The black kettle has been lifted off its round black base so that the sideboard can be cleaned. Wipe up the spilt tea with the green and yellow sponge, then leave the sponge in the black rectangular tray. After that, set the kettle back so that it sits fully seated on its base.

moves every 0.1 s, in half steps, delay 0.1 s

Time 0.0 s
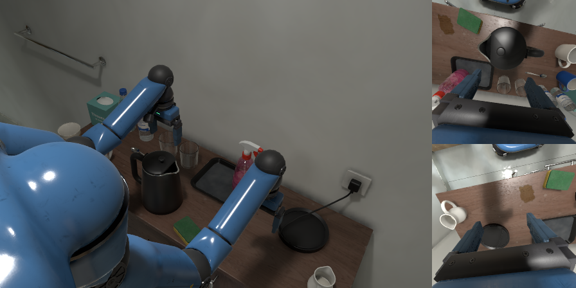C542 R540711401500600500417500555094e492676341 L465695472500600500417500555094e416661414

hold
R493500504502496501500 L494494510501498498500
R484500510505488503500 L484484525505494497500
R471498518509480502500 L474476537507492494500
R463496524513474503500 L468472545507490494500
R455496528516470504500 L461468549509488494500
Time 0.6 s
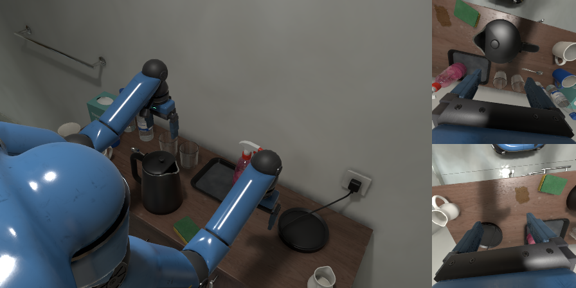C542 R536711404498600505411496545094e491677341 L461691479503600504414501551094e414661416

R452496529517468504497 L455464552511486493500
R451492527517468504500 L452462553511486493500
R453488524516468504500 L448460556511486493500
R452488522515468502500 L442458558513484493500
R450484523515468502497 L436454557515484494500
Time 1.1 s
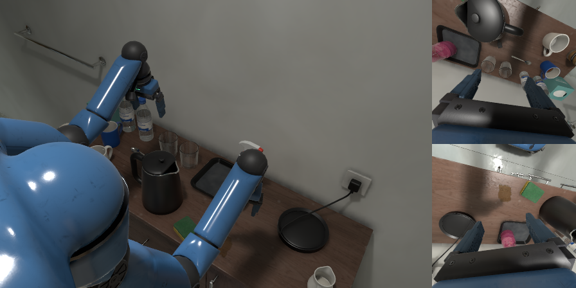C542 R523709411491598519402488515091e486679339 L448681494509599514408502540094e408659423

R448480521515466502500 L432452556515484494500
R447478518515466502500 L427452555513484495500
R447476518515466502500 L424452550513484495500
R449474517515466502500 L423452546515482494500
R449474517515468502500 L421450545515482494500
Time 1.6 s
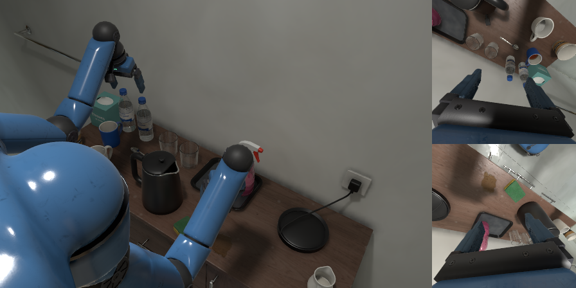C542 R508703417482594528403487481088e482681337 L428668509511595529403504525094e399656429

R447474518517468502497 L420450541516484496500
R447474518516468500497 L419452537516484496500
R446474516518468499500 L420454533514484497500
R448474515518470499500 L422454528512486499500
R451476517518472499500 L427456522512486499500
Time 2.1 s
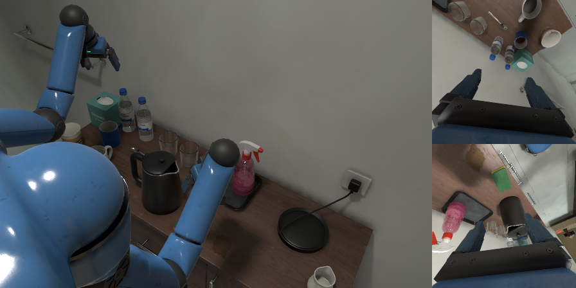C542 R494696422472589536413493451085e479681337 L406655520509590543401506510094e389654434

R461482516516476500500 L432460517512486499500
R470486512512482499500 L436464514512488499500
R483490506508490500500 L443468512510490499500
R494496501 L451472508508490500500
L466480504506494500500
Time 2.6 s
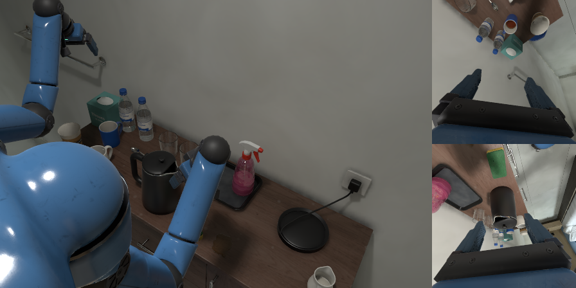C542 R485692425466585541423500436085e477682337 L388645524505585553400506500094e381652437

R500500500500500500500 L484490502
hold
hold
hold
R500502498 L502502500
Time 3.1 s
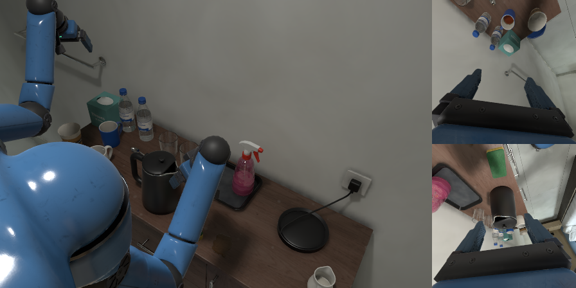C542 R485692425466585541423500436085e477682337 L385643525504584555400506498094e379652438

R500510498e500510500 L500510500e500510500
R500520500e500522502 L500520498e500522500
R500530500e500532502 L500530498e500532500
R500538500e500538500 L500538500e500538500
R500546500e500542498 L500546502e500544498
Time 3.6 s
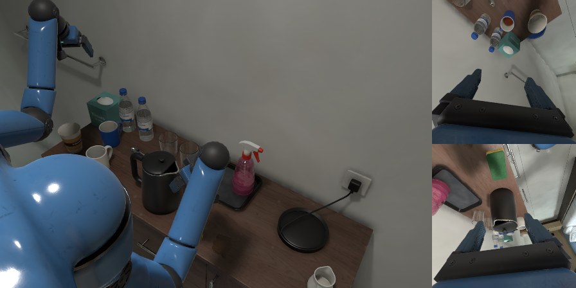C542 R485698425466585541423500436085e477686337 L385649524504584555400506498094e379656438

R500552500e499544496 L500552500e499548496
R500546498e500542498 L500546498e500546498
R500542498e500542500 L500542498e500542498
R500542500e500540500 L500540500e500542500
R500540500e500540502 L500538500e500540500
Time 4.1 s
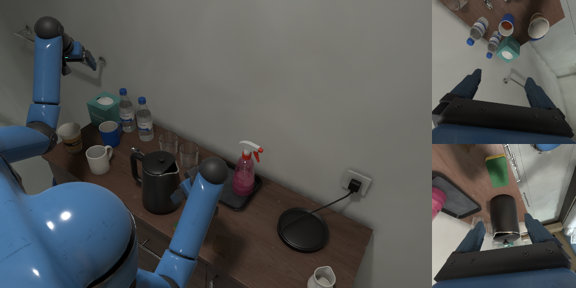C542 R485711425466585541423500436085e477698337 L385662525504584555400506498094e379669437

R500538500e500540500 L500540500e500540500
R500536500e500540502 L500538500e500540500
R500540498e500540500 L500540498e500540500
R500538498e500540500 L500538498e500540500
R500538500e500540500 L500538498e500540500
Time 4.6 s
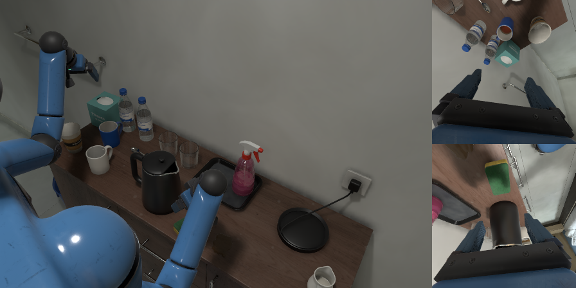C542 R485721425466585541423500436085e477709337 L385672525504584555400506498094e379680437

R500540500e500540500 L500540500e500540500
R500542500e500540500 L500540500e500540500
R500540500e500540500 L500540500e500540500
R500538500e500540502 L500538500e500540500
R500538498e500540502 L500538500e500540500
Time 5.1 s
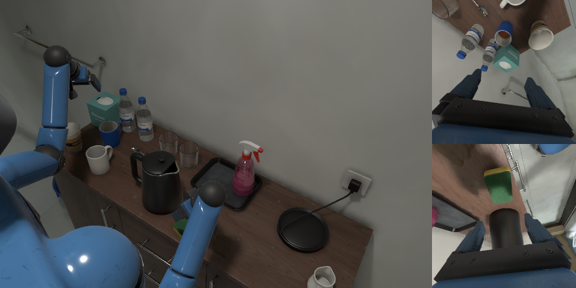C542 R485733425466585541423500436085e477720337 L385684525504584555400506498094e379691437

R500536498e500540502 L500536498e500540500
R500540500e500540500 L500540498e500540500
R500540500e500540500 L500540500e500540500
R500536500e500540502 L500536500e500538502
R500526500e503538505 L500526500e500532506
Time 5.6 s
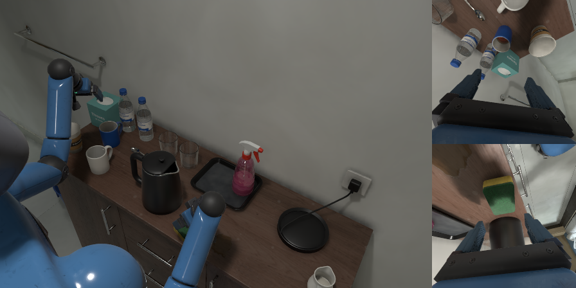C542 R485744425466585541423500436085e477732337 L385695525504584554400506498094e379702437

R500514500e503524505 L500514500e501520504
hold
R500500498
hold
hold
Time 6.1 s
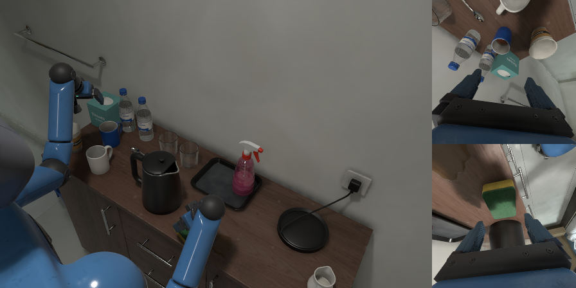C542 R485747425466585541423500436085e477737337 L385698525504584555400506498094e379706438

hold
R500518500
R500536500
R500546498
R500550498
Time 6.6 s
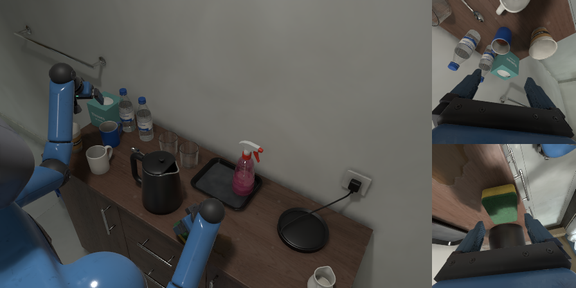C542 R485752425466585541423500436085e477738336 L385698525504584554400506498094e379707438

R498544500
R498534500
R500518500
hold
hold
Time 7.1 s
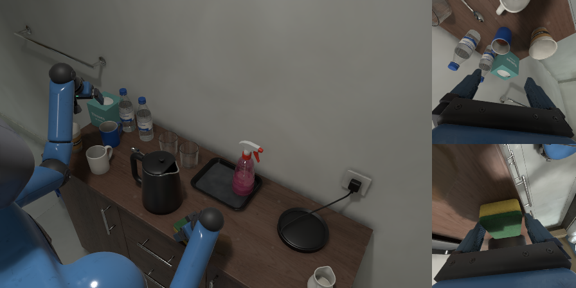C542 R485761425466585541423500436085e475739332 L385698525504584554400506498094e379707438

R500500498500500500460
hold
hold
hold
hold
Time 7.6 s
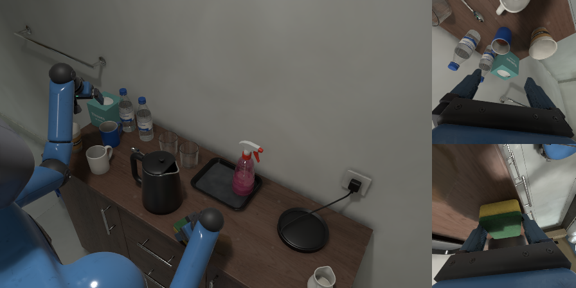C542 R485761425466585541423500436067e475739332 L385698525504584555400506498094e379707438

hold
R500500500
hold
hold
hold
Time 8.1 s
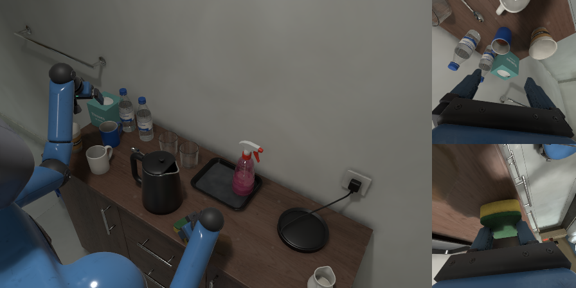C542 R485761425466585541423500436048e475739332 L385698525504584555400506498094e379707438

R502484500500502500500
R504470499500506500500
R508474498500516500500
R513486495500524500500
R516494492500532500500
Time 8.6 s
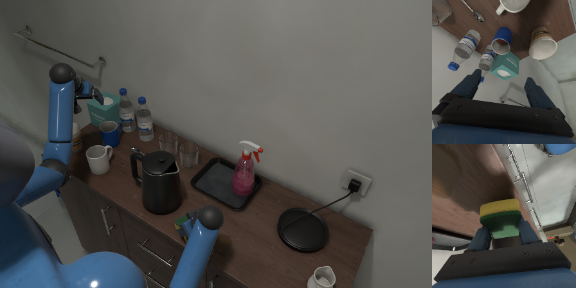C542 R486756425470585544418500443057e475739332 L385698525504584554400506498094e379707438

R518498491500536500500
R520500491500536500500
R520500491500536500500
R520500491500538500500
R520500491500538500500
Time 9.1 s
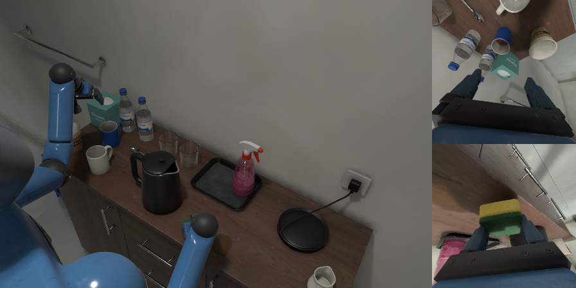C542 R491756422484585551404500471065e472741326 L385698525504584555400506498094e379707438

R520500491500538498500
R520500491500536498500
R520500491500536500500
R520500491500538500500
R520502491500536500500
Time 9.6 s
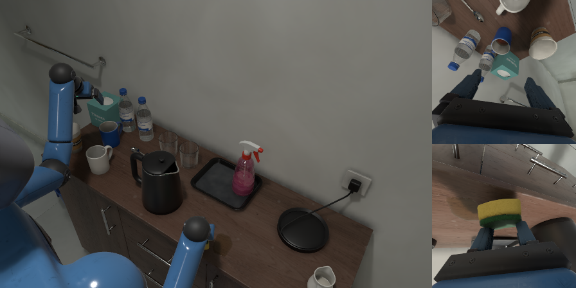C542 R497756420503585553400500506047e470742322 L385698525504584555400506498094e379707438

R520506491500532500500
R522518490500522498500
R524528490500512498500
R530528488500506500500
R540526486
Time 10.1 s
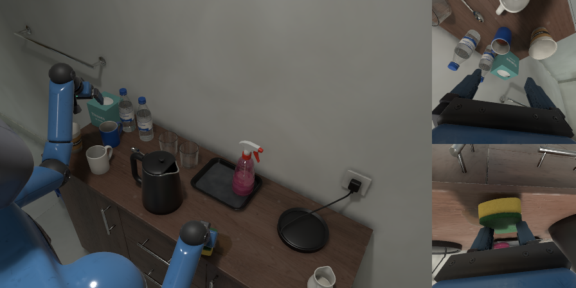C542 R503759417516585551405500531047e468743319 L385698525504584555400506498094e379707438

R553520482
R565514479
R573512478
R573512478 L504500501
R567512481
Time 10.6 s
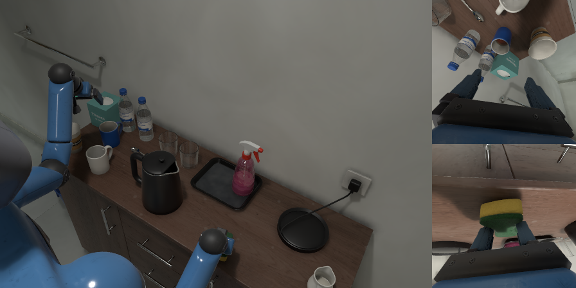C542 R518761412516584552405499531047e471743318 L384698525504584555400506498094e379707438

R557512488
R530512505
R502512522
R474512527 L504500501
R451510527
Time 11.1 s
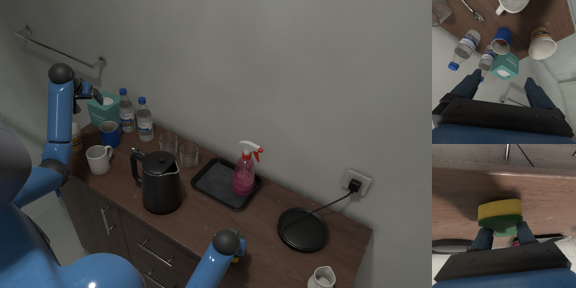C542 R524761413516584551405499532047e474742321 L385698524504584555400506498094e379707438

R437510526
R428508526
R426504525
R428500524
R433482521 L504500501
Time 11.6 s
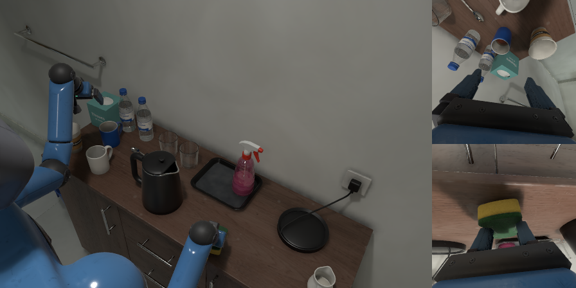C542 R508761420518584550405501532047e470742321 L384698525504584555400506498094e379707438

R437462520 L504500501
R449460517
R464468513
R481482505 L500500498
hold
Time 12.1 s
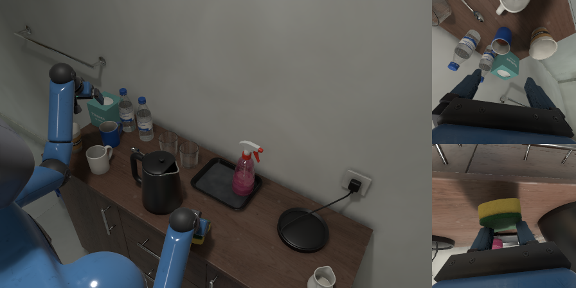C542 R495753424517585550405500532047e468741326 L385698525504584554400506498094e379707438

hold
hold
R506498523500502500500
R512494547500504500500
R518492572500506500500
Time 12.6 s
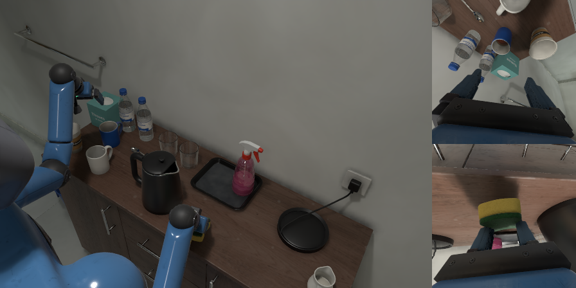C542 R495753428517585550405500533047e469741328 L385698524504584555400506498094e379707438

R525492591500508500500
R527492600500508500500
R528492602500508500500
R528492602502510500500
R528494604502510500500
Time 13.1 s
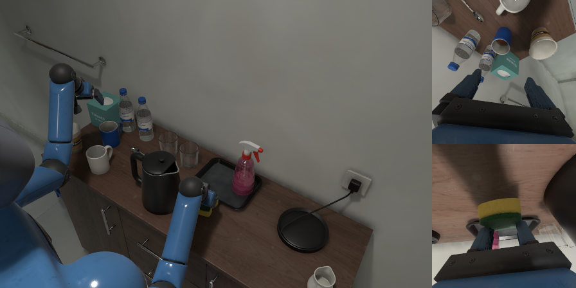C542 R502751450521585548408500539047e473731350 L385698525504584555400506498094e379707438

R530498604500510500500
R530498602500512500500
R523498591502516500500
R513502577502518500500
R504518548502512500500
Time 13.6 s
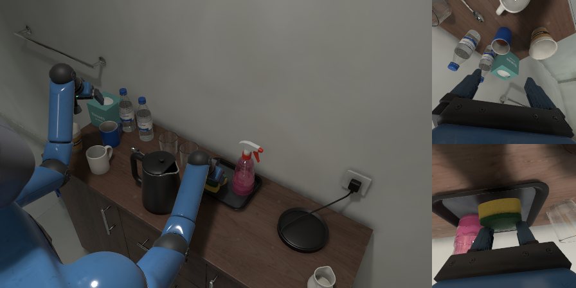C542 R510751480527585545414500551047e478711374 L385698525504584555400506498094e379707438

R500534525502506500500
R500544508
R500538500
R500524498
hold
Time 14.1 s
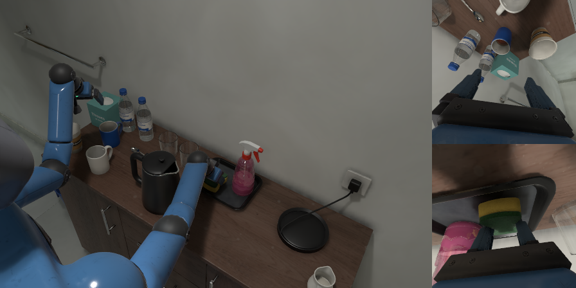C542 R510759485529585545416500555047e478700381 L385698524504584555400506498094e379707438

R502508500
R502508500
hold
R500500500500500500500
hold
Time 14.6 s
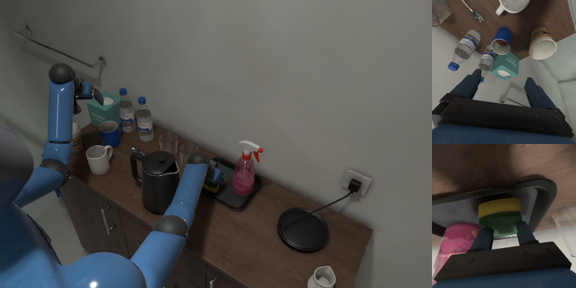C542 R510760485529584545416500555047e478700381 L385698524504584555400506498094e379707438

hold
hold
R500500500
hold
hold
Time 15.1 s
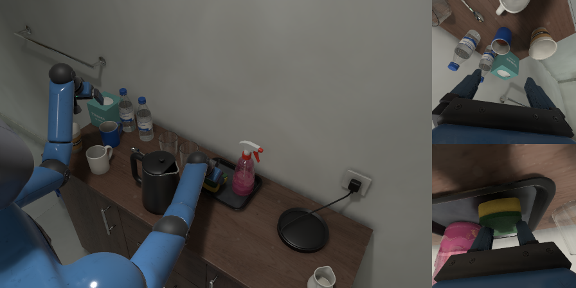C542 R510759486529584545416500555047e478700381 L385698525504584555400506498094e379707438

hold
hold
R500502500500500500529
hold
hold
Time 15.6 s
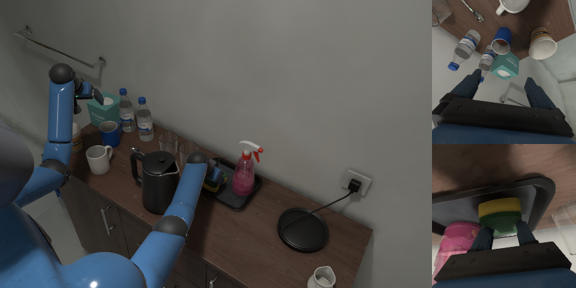C542 R510759486530584545416500555047e478700381 L385698524504584555400506498094e379707438

hold
hold
hold
R501488498
R501472498498500500500
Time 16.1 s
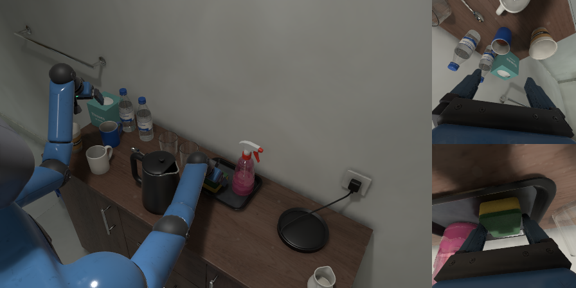C542 R510759486529584545416500555076e478700381 L385698525504584554400506498094e379707438

R501462496
R498458492498496500500
R493470481493488498500
R490486468489480497500
R493498456484474496496
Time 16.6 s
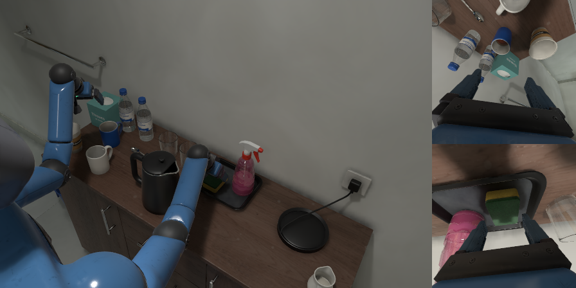C542 R510751483528586544414502551076e478703379 L385698525504584554400506498094e379707438

R498504451482470494500
R506506449482468494490
R513508447482466494500
R524506447484466494494
R532504447484466494500
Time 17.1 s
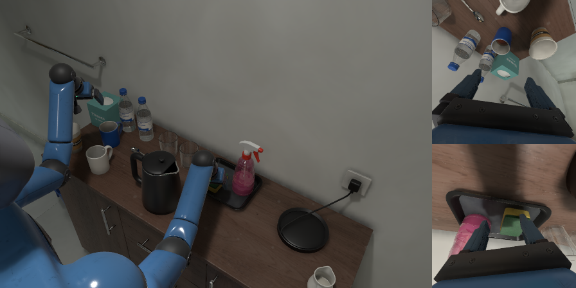C542 R510751470521591537404513524066e479712372 L385698525504584554400506498094e379707438

R540502447484468494494
R546502447484468494500
R553502447484466494495
R555500449484466496500
R560500450484466496494
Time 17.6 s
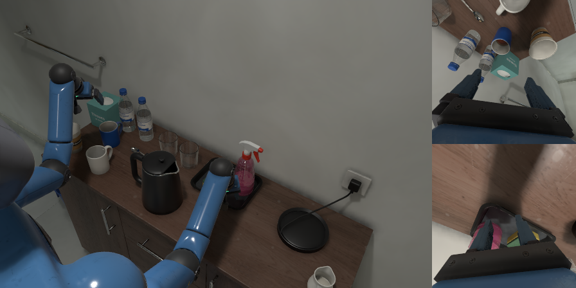C542 R522752455516594529403520489049e486717366 L385698525504584554400506498094e379707438

R561500449486466495500
R561500449487466497494
R564502451487464497500
R564500453487464497495
R564500451487466497500
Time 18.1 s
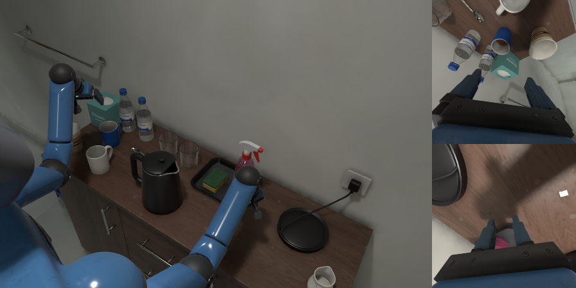C542 R540752440510597520414519452032e495717362 L385698525504584555400506498094e379707438

R566500452487466497494
R568500452487464499500
R566500452489464499500
R566498452490464501500
R566500450488464501500
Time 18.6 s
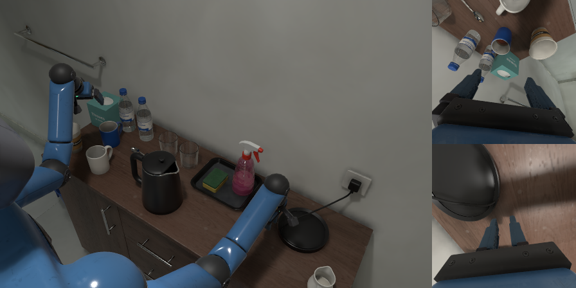C542 R557753428506599512433513427026e505713359 L385698525504584555400506498094e379707438

R566500452490464501500
R566500452490464501500
R566500452490464502500
R561504456492468502500
R550510463492472502500
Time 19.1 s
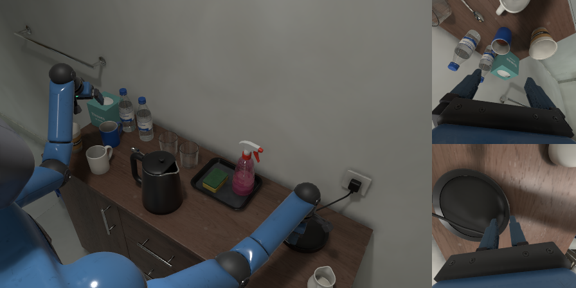C542 R577753413501600503465503406026e517704357 L385698525504584555400506498094e379707438

R535516475494480501500
R516524490
R503528497
R500528500
R500520500
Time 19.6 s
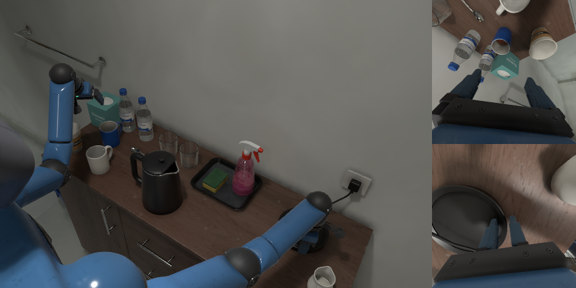C542 R583759409500600500477500403026e523698357 L385698525504584555400506498094e379707438

R500510500
R500508500500500500482
hold
hold
hold
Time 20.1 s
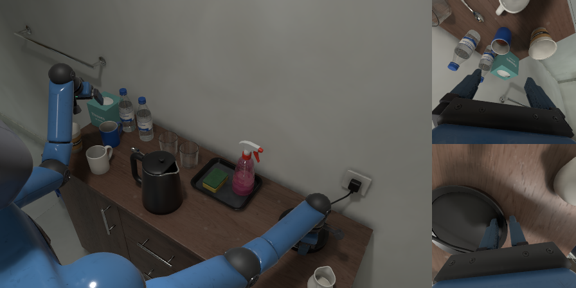C542 R583760409500600500476500403026e523698357 L385698524504584555400506498094e379707438

R500508498
R502502500500500500500
hold
hold
R500502500
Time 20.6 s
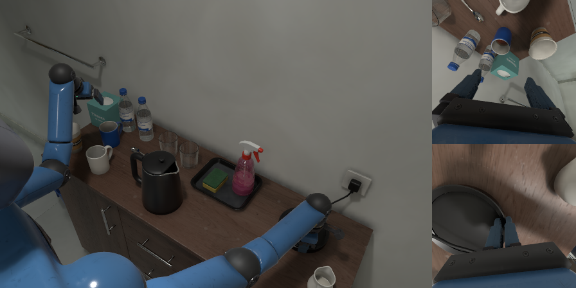C542 R583760409500600501477501403011e523698357 L385698525504584555400506498094e379707438

R500500500500500500504
hold
R500502500500506500497
R500506500498512500500
R498506500498520500500
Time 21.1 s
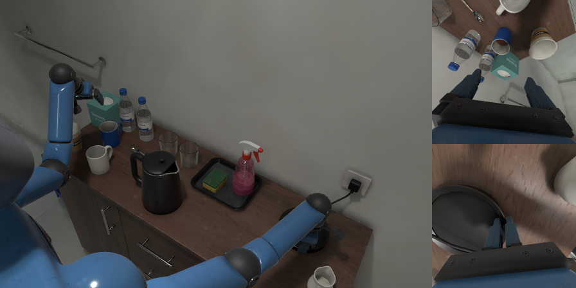C542 R583760409500600501476501403013e523698356 L385698525504584555400506498094e379707438

R496506501500528500500
R497506503500532500500
R497506505498532500500
R499506504498526500500
R499506504500518500500
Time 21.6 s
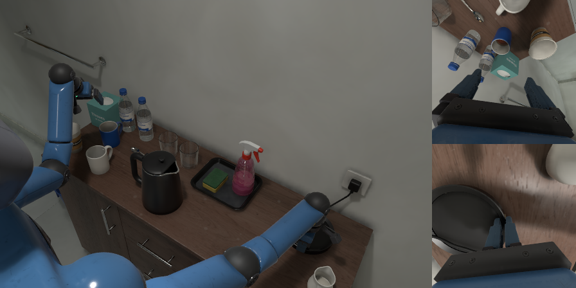C542 R583760410501600500451501413011e523698357 L385698524504584555400506498094e379707438

R499506502500512500500
hold
hold
R500502500499502502517
R500498500
